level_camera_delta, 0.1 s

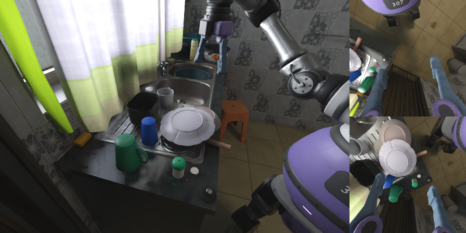R 116 168 502, 0 100 0, 50 0 -87, 100. L 302 155 110, 0 100 0, 50 0 -87, 100. Camera 510, 2 60 80, 100 -4 0

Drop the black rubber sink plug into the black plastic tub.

R500507489500508500500 L500500500
